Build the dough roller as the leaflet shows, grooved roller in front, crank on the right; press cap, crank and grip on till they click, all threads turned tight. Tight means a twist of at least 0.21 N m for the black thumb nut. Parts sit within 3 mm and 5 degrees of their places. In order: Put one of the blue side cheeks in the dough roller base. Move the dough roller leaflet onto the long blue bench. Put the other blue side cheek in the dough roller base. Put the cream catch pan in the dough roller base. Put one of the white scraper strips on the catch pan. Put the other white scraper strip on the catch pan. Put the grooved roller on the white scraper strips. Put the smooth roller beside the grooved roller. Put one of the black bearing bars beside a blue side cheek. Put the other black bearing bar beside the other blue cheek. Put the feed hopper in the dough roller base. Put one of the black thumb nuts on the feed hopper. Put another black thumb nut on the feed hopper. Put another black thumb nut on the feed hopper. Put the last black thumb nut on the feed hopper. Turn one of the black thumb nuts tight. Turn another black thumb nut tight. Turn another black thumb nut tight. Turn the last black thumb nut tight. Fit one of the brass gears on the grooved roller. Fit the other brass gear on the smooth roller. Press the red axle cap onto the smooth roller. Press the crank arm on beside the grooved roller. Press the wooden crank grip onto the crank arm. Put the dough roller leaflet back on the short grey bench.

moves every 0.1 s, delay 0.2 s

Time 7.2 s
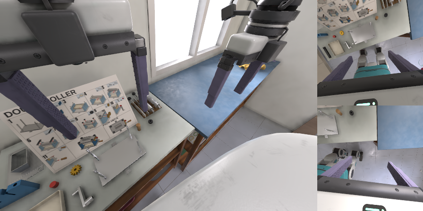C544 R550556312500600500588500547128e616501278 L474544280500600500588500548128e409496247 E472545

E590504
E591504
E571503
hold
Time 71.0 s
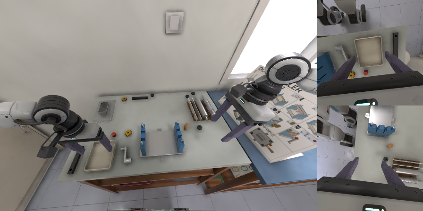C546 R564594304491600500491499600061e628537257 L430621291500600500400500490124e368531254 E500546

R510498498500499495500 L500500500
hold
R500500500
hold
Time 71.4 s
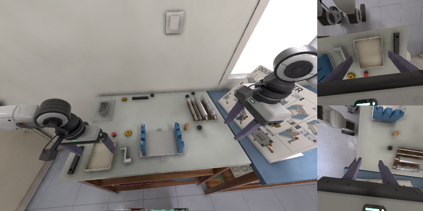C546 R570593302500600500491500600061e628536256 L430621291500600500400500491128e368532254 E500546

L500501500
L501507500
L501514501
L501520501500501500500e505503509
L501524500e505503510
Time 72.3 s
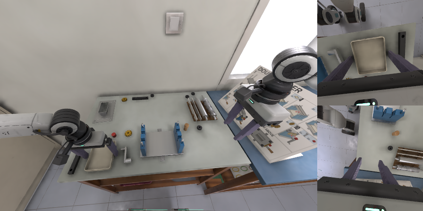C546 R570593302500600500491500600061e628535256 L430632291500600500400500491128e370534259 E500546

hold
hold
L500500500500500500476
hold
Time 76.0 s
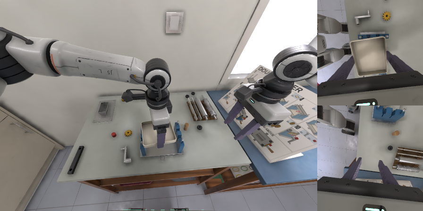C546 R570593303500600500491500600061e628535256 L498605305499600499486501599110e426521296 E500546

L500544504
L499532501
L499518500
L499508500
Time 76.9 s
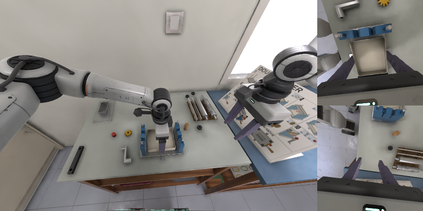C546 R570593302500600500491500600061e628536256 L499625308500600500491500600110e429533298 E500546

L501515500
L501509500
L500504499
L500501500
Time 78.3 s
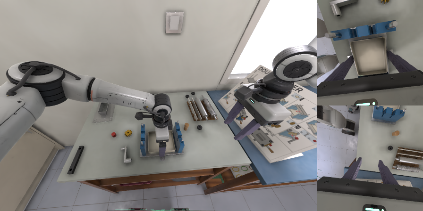C546 R570593302500600500491500600061e628536256 L500629308500600500492500600122e430535298 E500546

L500487500
L500495500
hold
hold
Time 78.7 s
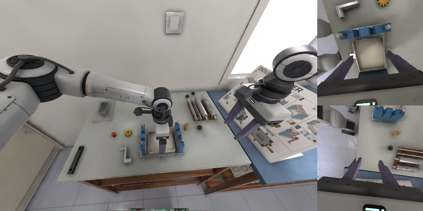C546 R570593303500600500491500600061e628536256 L500624308500600500492500600122e429532298 E500546

L500500500
R499501503500503500500 L499496500
R497503509500507500500 L498490500
R494507521500515500460 L493478500500500500460
R490512537500526500460 L486464499500500501460e485475495
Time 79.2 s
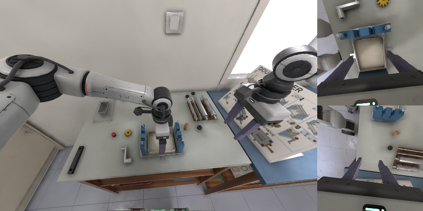C546 R569593304500600500494500600061e627536258 L499622308500600500492500600122e428531298 E500546

R486515548500534500460 L480454498500500500460
R485516553501539500500 L474449498500500500460
R484517556501541500464e469503537 L467451498500500500468
R484518557501541500500 L460457497
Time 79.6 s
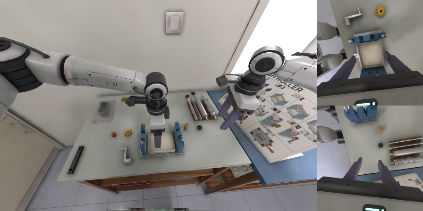C546 R564598321500600499536501593035e617538272 L492605307500600500492500600082e418520294 E500546

R483518557501541499500 L453466496499500501500
R483519556501541499500 L447475496e454490474
R485521553502538499500 L442485496e452497470
R487523547502533500500 L440494496e451506466
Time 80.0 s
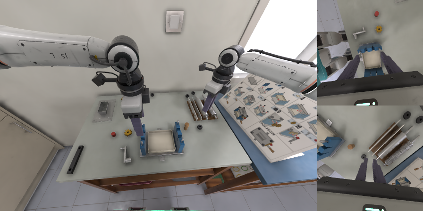C546 R557606346500600498584501554010e599540288 L474587305501600501492499600060e398513284 E500546

R491522535502524500500 L440501495e456512464
R495517520502514500500 L440507495e459515461
R498510509501506500500 L443512496
L448515496
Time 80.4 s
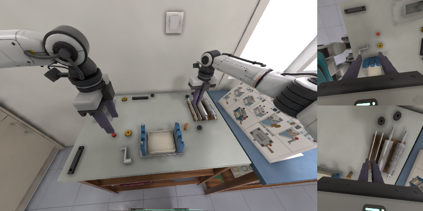C546 R552616363500600499599500513010e582544295 L447585303501600500492500600060e378518267 E500546

L459515497
L474511498
L487507499
L495503500
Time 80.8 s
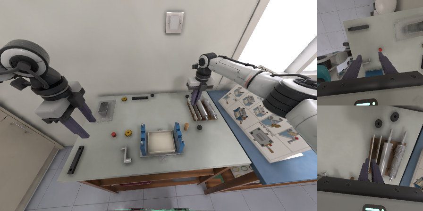C546 R552618364500600499600500510010e581545296 L427592302501600500492500600060e368526253 E500546

hold
hold
hold
R500507500
R500514500501501500500
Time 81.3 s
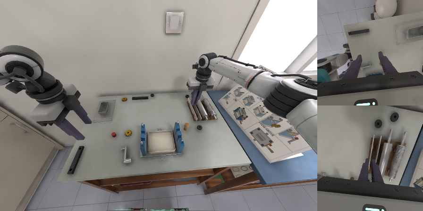C546 R552618364500600499600500510010e581545296 L425593301500600500492500600060e368526253 E500546

R500522499
R500525499
R499520500
R499512501
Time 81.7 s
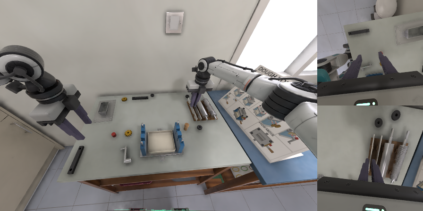C546 R552625364500600500600500509010e580549295 L425593301500600500492500600060e368526253 E500546

R500505500
hold
hold
R500500500500500500490
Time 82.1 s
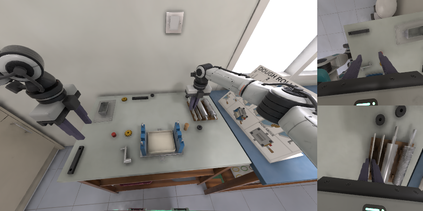C546 R551629364500600500600500509010e579551295 L425593301500600500492500600060e368526253 E500546

hold
hold
hold
hold
hold
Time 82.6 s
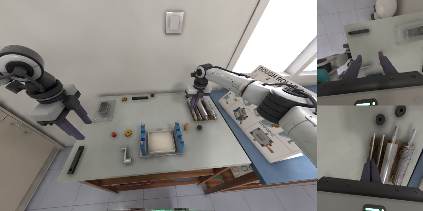C546 R552629364500600500600500509002e580551295 L425593301500600500492500600060e368526253 E500546

R500493500
R499485499
R497471497500497500500
R494459493500492500500
R489453486500484500500e514476498
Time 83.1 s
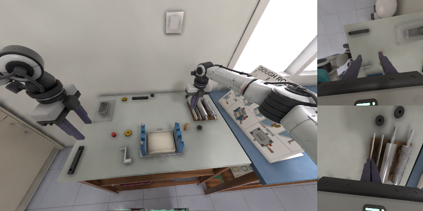C546 R551625364500600500600500510002e582548295 L425593301500600500492500600060e368526253 E500546

R483453479499477500500
R477458472499473500500
R471466466499472500500
R468475461499471500500
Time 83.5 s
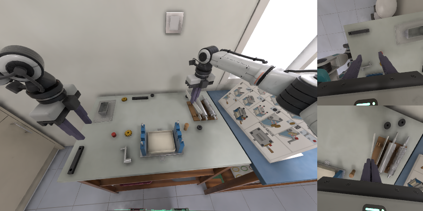C546 R545604357500600501593500537002e588538294 L425593301500600500492500600060e368526253 E500546

R465483458499471500500
R463490456499471500500e496494502
R462496456499471500500e493495503
R462501455499471500500
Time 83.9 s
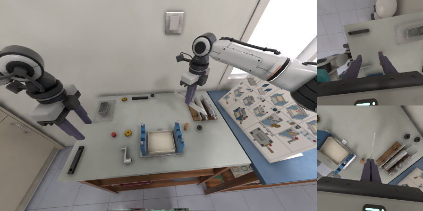C546 R531594339500600501568499573002e589535293 L425593301500600500492500600060e368526253 E500546

R462504455499471500500
R462508456499471500500
R464512458499471500500
R469519464499475500500
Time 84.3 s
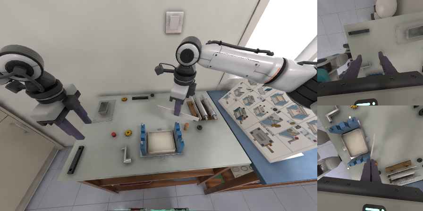C546 R514594319501600501529499596002e583535295 L425593301500600500492500600060e368526253 E500546

R476523472499480501500
R485520483499488501500
R493514492499495500500
R498507497500498500500
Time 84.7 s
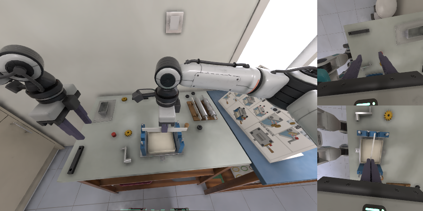C546 R502603304501600500494500600002e576540298 L425593301500600500492500600060e368526253 E500546

hold
hold
hold
R500506501504500501500
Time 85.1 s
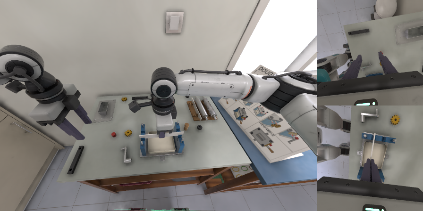C546 R501606303500600500491500600002e575541298 L425593301500600500492500600060e368526253 E500546

R500512501508500501500
R500514500510501501500e504502499
R500513500509501501500e502502499
R499510500505500501500e501501500
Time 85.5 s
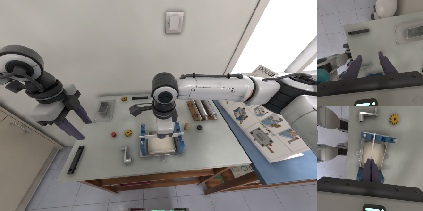C546 R501609303499600508491492599002e576543297 L425593301500600500492500600060e368526253 E500546

R500507500e499501500
R500503500500500500500e500501500
R500502499e498501500
R500502498e499501500
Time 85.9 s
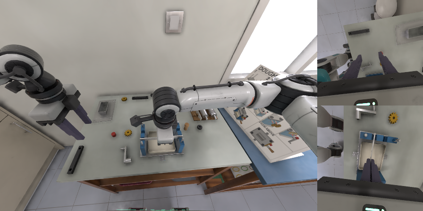C546 R501613303498599515492485598002e577543297 L425592301500600500492500600060e368526253 E500546

R501502496e499501500
R501502496e500503500 Le500497500
R500501496499500500500
R500501497495500500500
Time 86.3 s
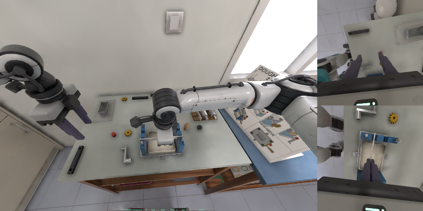C546 R501613303499599516492484598002e577543297 L425592301500600500492500600060e368525253 E500546

R500502499491500499500
R500502500489500499500
R499502500490500500500
R499501501494500500500
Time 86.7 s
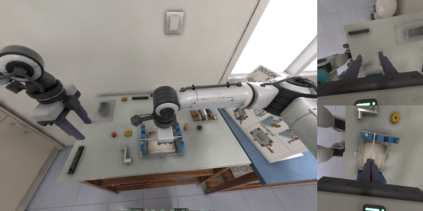C546 R501614303500600507491493599002e576545297 L425593301500600500492500600060e368525253 E500546

hold
hold
hold
R501504500
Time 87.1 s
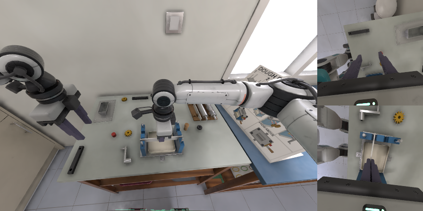C546 R501614303500600499491500600002e576545297 L425593301500600500492500600060e368525253 E500546

R501510500
R500514500
R500514500
R500510500
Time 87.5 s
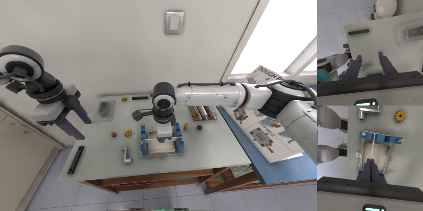C546 R501618303500600499491501600002e576547297 L425593301500600500492500600060e368525253 E500546

R500506500
hold
hold
R500501500500500500511
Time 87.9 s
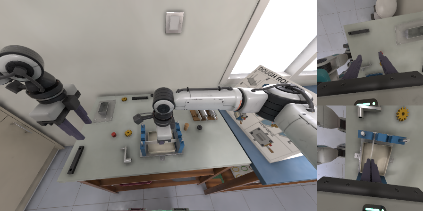C546 R501621303500600500491500600002e576549297 L425593301500600500492500600060e368525253 E500546

hold
hold
hold
R500498500
R500493500
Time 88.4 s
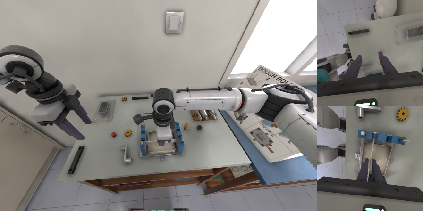C546 R501621303500600500491500600013e576549297 L425593301500600500492500600060e368525253 E500546

R500487500
R500484500
R500485500
R500491500
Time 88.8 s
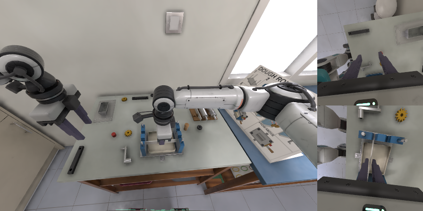C546 R501617303500600500491500600013e576547297 L425593301500600500492500600060e368525253 E500546

hold
hold
R502495502500502500500
R505489505500504500497
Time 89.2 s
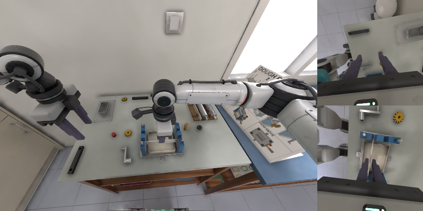C546 R501614303500600500491500600013e576546297 L425593301500600500492500600060e368525253 E500546

R511479512500510500500
R518470520500517500500e512480498
R526469528500522499500
R531471533500525500500
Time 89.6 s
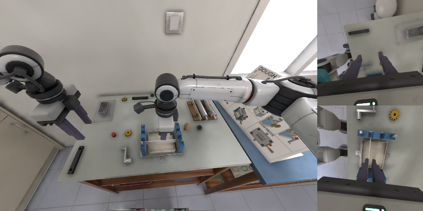C546 R504607307500600500503500600010e580540296 L425593301500600500492500600060e368526253 E500546

R535478536499526500500
R537484539500526500500
R538491540500526499500
R538495541500526499500
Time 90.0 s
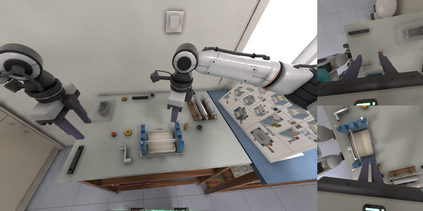C546 R519595322499600499541501591010e589535293 L425592301500600500492500600060e368525253 E500546

R538501542500526499500
R538506541501526499500
R538512540501527499500e502502499
R537517539501527500500e498503502
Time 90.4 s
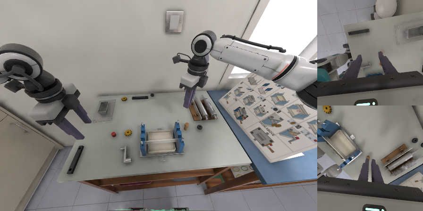C546 R536593341500600498574501568010e592535292 L425592301500600500492500600060e368525253 E500546

R534526536501526499500e493509503
R530533533501525499500e489512505
R523535527501522499500e487515504
R517536519501517499500e488516503
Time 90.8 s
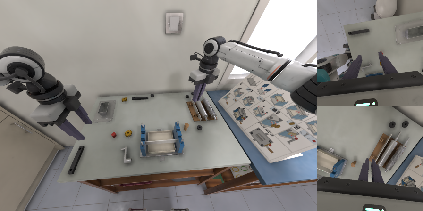C546 R551603357500600499595501532010e588539293 L425593301500600500492500600060e368526253 E500546

R510528512501510500500
R504517506501505500500
R500508502
hold
